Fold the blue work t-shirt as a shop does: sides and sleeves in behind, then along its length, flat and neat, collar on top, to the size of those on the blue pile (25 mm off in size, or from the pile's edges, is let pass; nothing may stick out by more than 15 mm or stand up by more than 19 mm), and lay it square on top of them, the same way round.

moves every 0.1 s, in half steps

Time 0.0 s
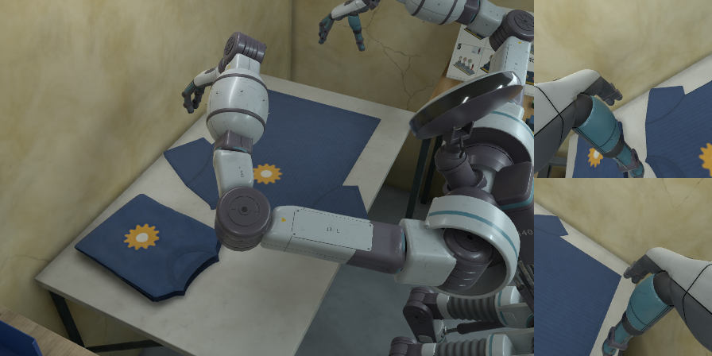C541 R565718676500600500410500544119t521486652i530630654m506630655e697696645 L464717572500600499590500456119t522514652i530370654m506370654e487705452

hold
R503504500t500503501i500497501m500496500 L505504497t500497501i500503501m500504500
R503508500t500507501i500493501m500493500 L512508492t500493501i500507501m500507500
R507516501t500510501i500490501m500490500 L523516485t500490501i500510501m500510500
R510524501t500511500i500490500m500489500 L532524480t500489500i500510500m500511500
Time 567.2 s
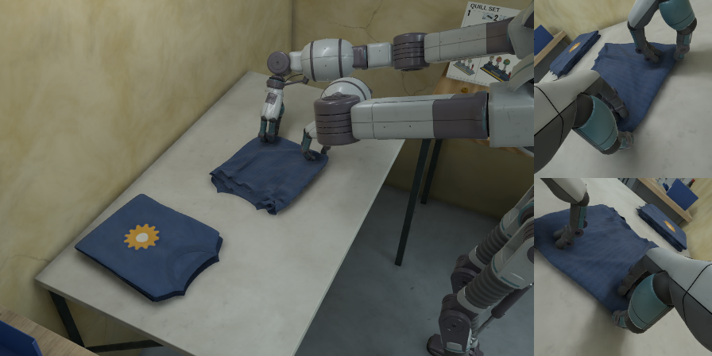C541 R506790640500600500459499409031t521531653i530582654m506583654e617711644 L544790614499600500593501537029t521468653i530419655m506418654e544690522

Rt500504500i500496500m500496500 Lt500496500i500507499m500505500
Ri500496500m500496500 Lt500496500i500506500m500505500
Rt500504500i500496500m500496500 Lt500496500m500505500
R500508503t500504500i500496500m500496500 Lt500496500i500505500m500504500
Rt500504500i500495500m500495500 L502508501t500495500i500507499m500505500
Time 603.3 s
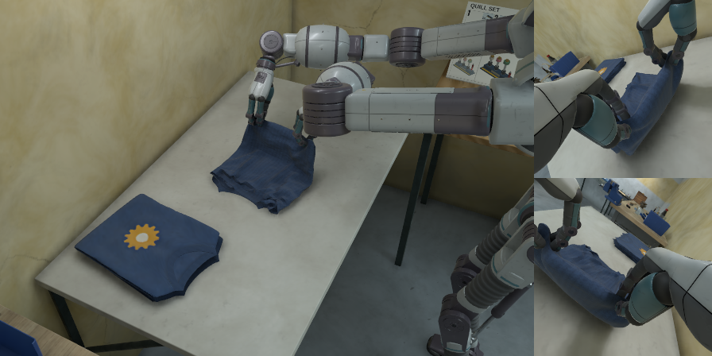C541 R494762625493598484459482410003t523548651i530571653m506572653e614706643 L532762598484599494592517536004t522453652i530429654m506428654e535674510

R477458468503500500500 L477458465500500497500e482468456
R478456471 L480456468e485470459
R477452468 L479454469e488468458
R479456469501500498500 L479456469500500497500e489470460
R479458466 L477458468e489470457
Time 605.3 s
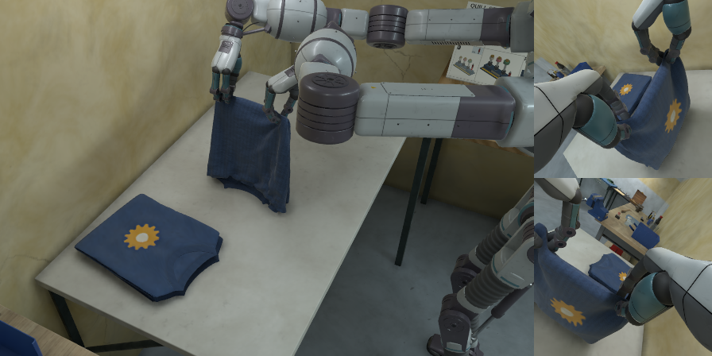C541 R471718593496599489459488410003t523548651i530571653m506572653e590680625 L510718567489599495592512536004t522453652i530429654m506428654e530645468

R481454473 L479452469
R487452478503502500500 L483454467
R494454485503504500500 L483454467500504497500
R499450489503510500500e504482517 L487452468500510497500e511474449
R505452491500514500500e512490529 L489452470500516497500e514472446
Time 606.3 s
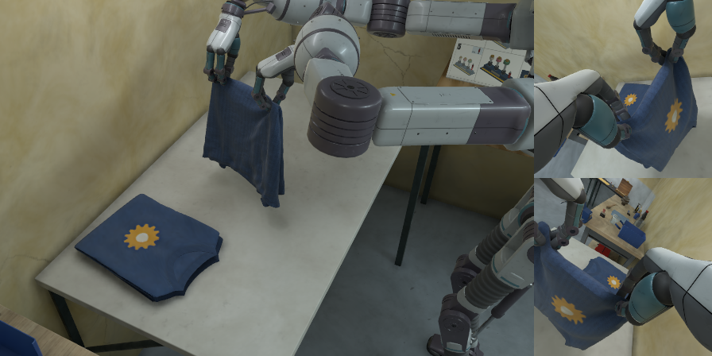C541 R470698586495600492447490416003t522548651i530571653m506572653e591672628 L504698554491600498597509524004t523453652i530429654m506428654e534635447

hold
R500500500498500499500
R500500500
hold
hold
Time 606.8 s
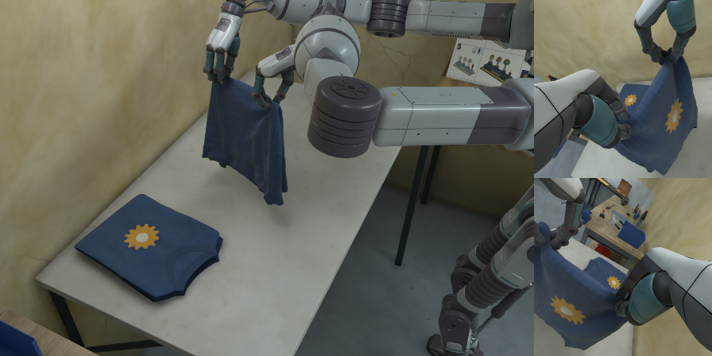C541 R470698586495599491447490416003t522548651i530571653m506572653e591672628 L504697554491600498597510523004t523453652i530429654m506428654e534635446

hold
hold
L500498500
hold
hold
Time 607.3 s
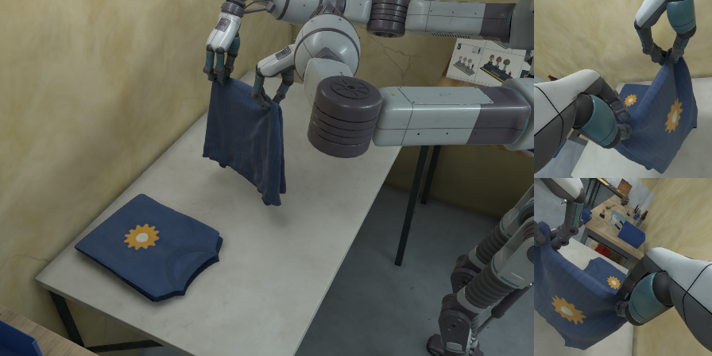C541 R470698586495599491447490416003t522548651i530571653m506572653e591672628 L504697554491600498597510523004t523453652i530429654m506428654e534635446

hold
hold
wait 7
R506500502500502500500 L503500500500502500500
R510500506501506498500 L504500498500506500500
R518500510501510498500 L505500497500510500500
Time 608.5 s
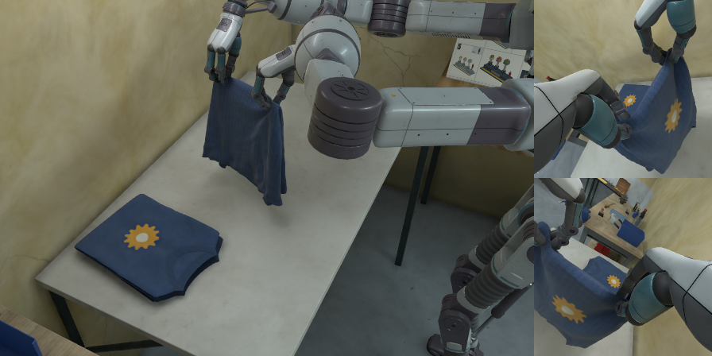C541 R471698587496600492445491417003t522548651i530571653m506572653e592673630 L504697554491600498597510521004t523453652i530429654m506428654e535635446

R525498511500514500500 L508498496498514499500
R534500513500518500500 L512498495498518499500
R540500515500520500500 L512498495501522498500
R542498515500520500500 L514498493501522498500
R544500513500522500500 L515500492501522498500t500487496
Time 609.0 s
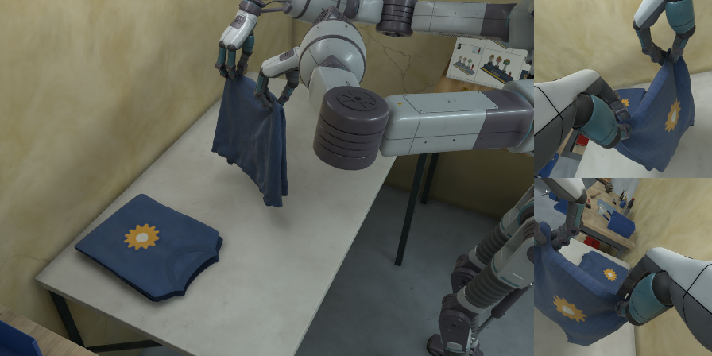C541 R480697590494600493432491427003t522548651i530571653m506572653e600679641 L507697553492600499600508505004t523453652i530429654m506428654e536636439

R544500513501522498500 L515500492500522500500
R545500512501522498500e543510549 L515500492500522500500e513498466
R546500510498520499500e542506546 L516498493501522498500i499510497m500505499
R548500511498520499500e542508543 L516498493500520497500m500505498
R551500511500520497500 L519500493500520497500i499511496
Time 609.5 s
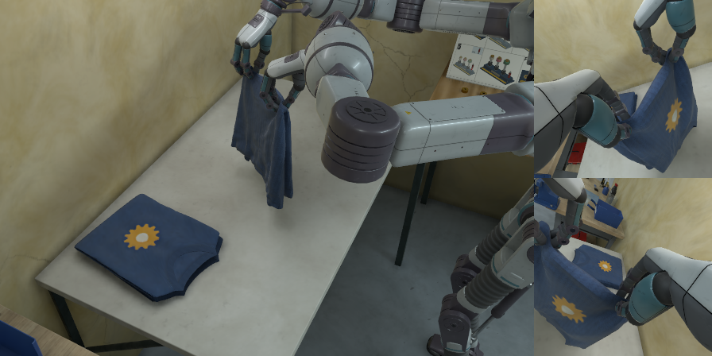C541 R492697593494600495420492441003t522548651i530571653m506572653e612682653 L511697551492600500599508486004t523453652i530429654m506429654e539636431

R550500508500522497500 L519502493500522497500t500486495m501505498
R553500508500522497500 L521500494500522497500
R556498505501520498500 L524498494500520497500
R559500505503520497500 L524500497500520497500m500505498
R560498506501520496500 L524500497500522497500
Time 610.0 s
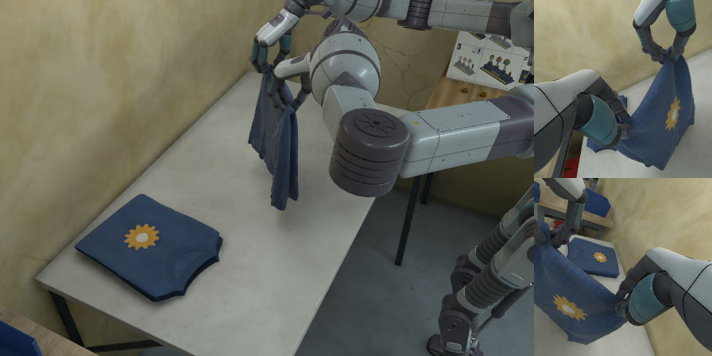C541 R506698595495600497410494457003t522548651i530571653m506572653e622684662 L517697550495600501595506468004t523453652i530429654m506429654e542638424

R561500505500522497500 L525500498498522499500
R561500502500522497500 L528500498498522499500i500511496
R561500502501520496500 L528500498500520497500
R561498502501520496500e535494524 L528498498500520497500e512496479
R561498499501520496500e533492523 L528498498500520497500
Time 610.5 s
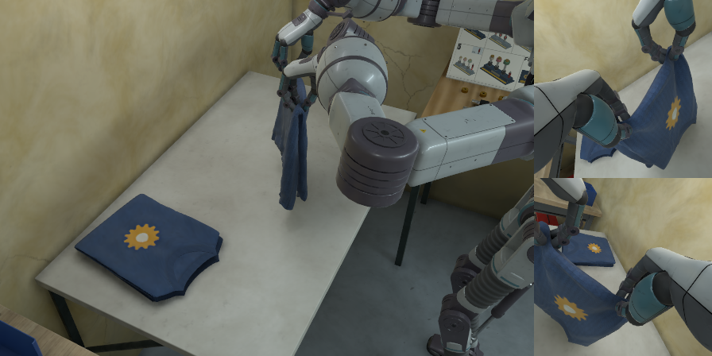C541 R521698596496600498403496474003t522548651i530571653m506572653e632685669 L524697549496600501587504452003t524453652i530429654m506430654e545639419

R560500500501520498500 L528500498500522497500
R559502498500520497500 L528502498500520497500
R558502499500520497500 L527500499500520497500
R557498498500518497500 L527498499498518499500
R557500498501518496500 L527500499498518499500
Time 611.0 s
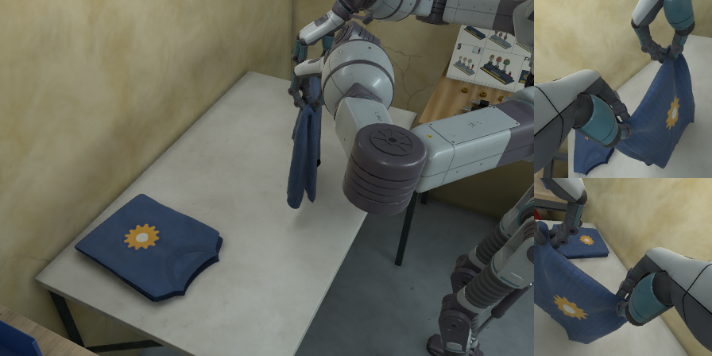C541 R536698595497600499400497491003t521548651i530571653m506572654e640685674 L531697549498600501578502437003t524453652i530429654m506430654e547639415

R558500496501518496500 L528500500498518499500
R559502495500518497500 L528500500500518497500
R559502495500516497500 L530502502500518497500
R558502494501516498500e519494511 L531502500498518499500
R556500495501518498500e517490511 L533502501498518499500
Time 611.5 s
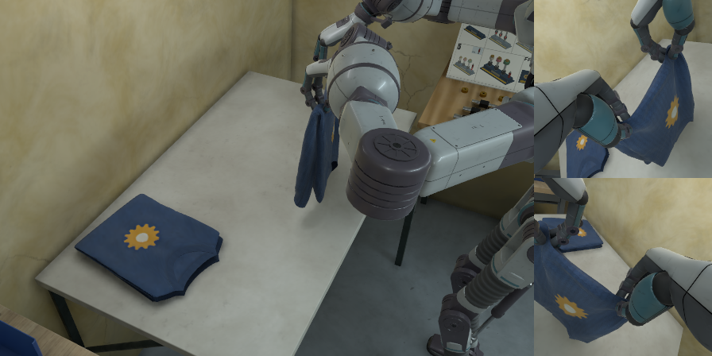C541 R549698594498600499400498504003t521548651i530571653m506572654e646685677 L538698549499600500568501427003t524453652i530429654m506430654e548640413

R558502494500518497500 L530502502498518499500
R559502492500518497500 L531502503498516499500e503494497
R558502494501516496500 L531502503498516499500
R550500493500514497500 L529500503498516499500
R543504492500512497500 L524504502500514497500
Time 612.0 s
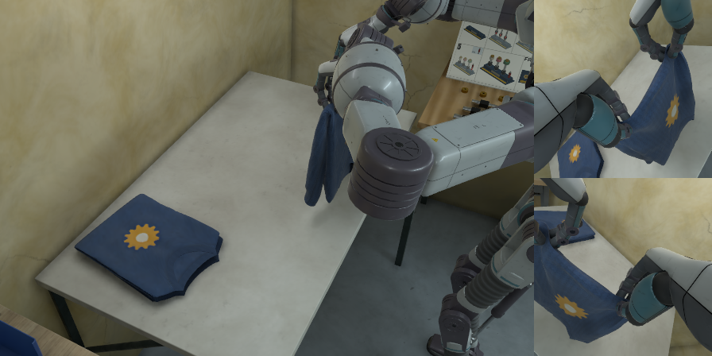C541 R564699592500600499402500520003t521549651i530571653m506572654e650684678 L546698549500600499556499417003t524453652i530429654m506430654e549639412

R532502493500510497500 L517502501501510498500
R522500495500508497500 L511500499500506500500
L506500500500504500500
R506500500
R502500501501500498500
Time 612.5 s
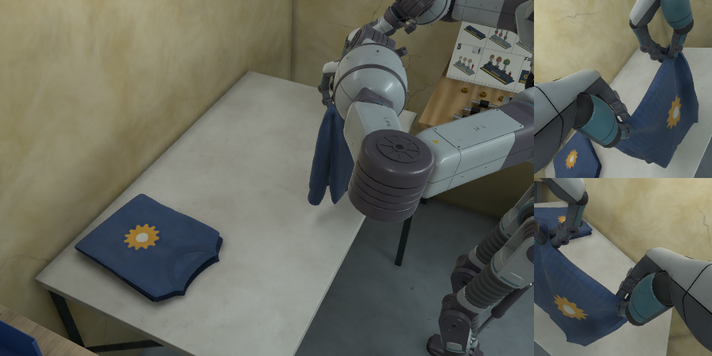C541 R568699592501600499403501525003t521549651i530571653m506572654e650685678 L548698550500600499552500415003t524453652i530429654m506430654e549640412

hold
hold
hold
hold
hold
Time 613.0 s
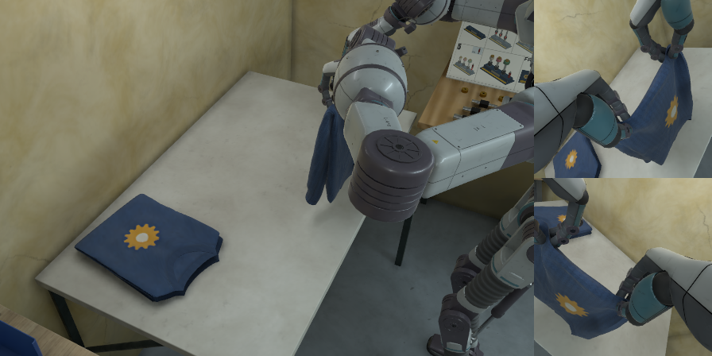C541 R568699592501600499403501525003t521549651i530571653m506572654e650684678 L548698550500600499552500415003t524453652i530429654m506430654e549640412

R500500500
hold
hold
hold
hold
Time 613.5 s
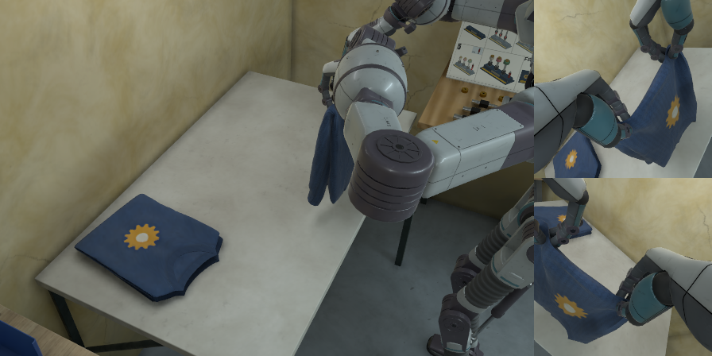C541 R568699592501600499403501525003t521549651i530571653m506572654e650684678 L548698550500600499552500415003t524453652i530429654m506430654e549640412

hold
hold
hold
hold
hold
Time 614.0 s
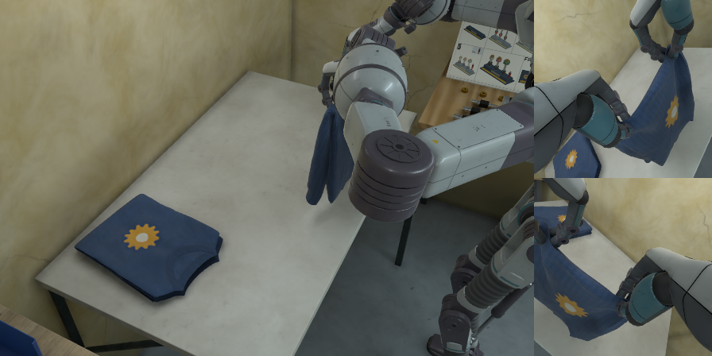C541 R568699592501600499403501525003t521549651i530571653m506572654e650684678 L548698550500600499552500415003t524453652i530429654m506430654e549640412

hold
hold
hold
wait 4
B499502500
B498505500
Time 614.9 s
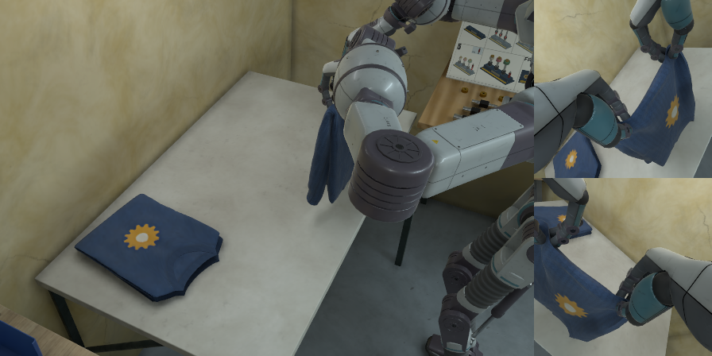C541 R568699592501600499403501525003t521549651i530571653m506572654e650684678 L548698550500600499552499415003t524453652i530429654m506430654e549640412

B498508500
B497510500
B496513500
B494517500
B494520500
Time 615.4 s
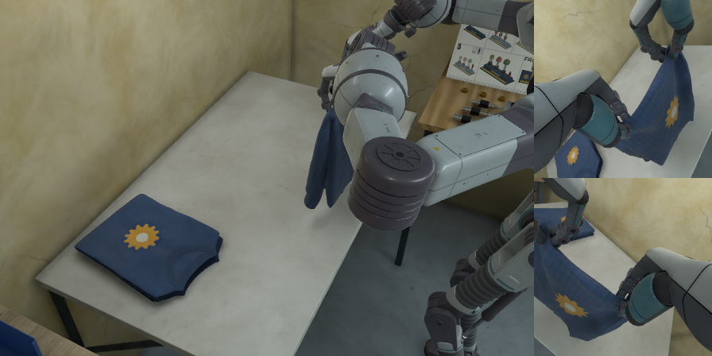C541 R568699586501600499403501525003t521549651i530571653m506572654e649684672 L547698544500600499552499415003t524453652i530429654m506430654e548640406

B493522500
B492524500
B491527500
B490529500
B490531500
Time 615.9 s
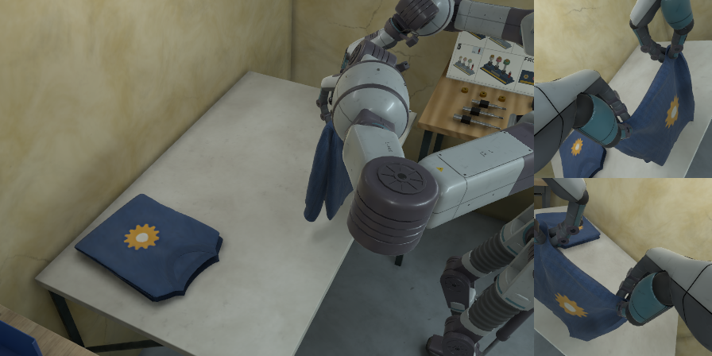C541 R566699573501600499403501525003t521549651i530571653m506572654e647684659 L546698531500600499552499415003t524453652i530429654m506430654e546640393

B489533500
B489536500
B488538500
B487539500
B487540501
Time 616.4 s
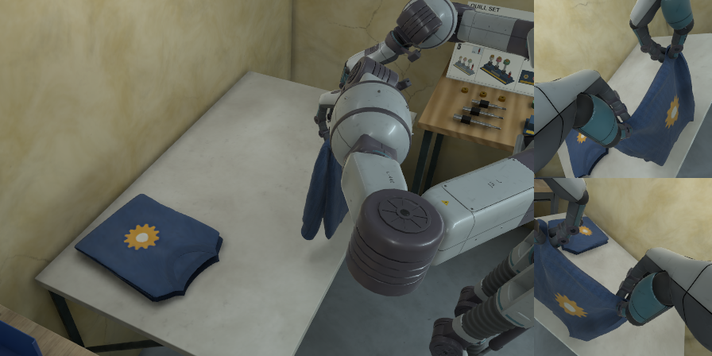C541 R563699554501600499403501525003t521549651i530571653m506572654e644684641 L543698512500600499552499415003t524453652i530429654m506430654e544640374

B487541501
B487542500
B486542500
B486543500
B486543500
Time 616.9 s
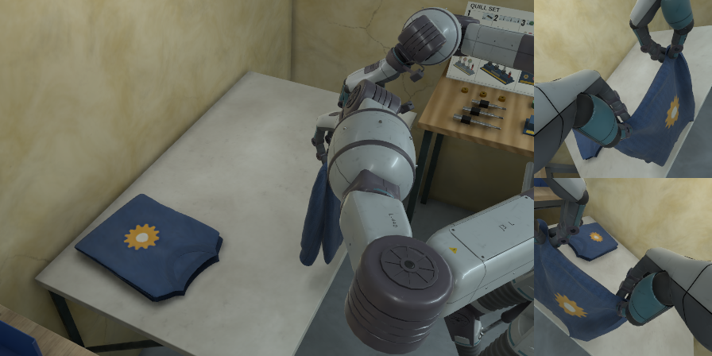C541 R560699532501600499403501525003t521549651i530571653m506572654e641684619 L540698490500600499552499415003t524453652i530429654m506430654e541640352

B486544500
B486543500
B486543500
B486543500
B486542500
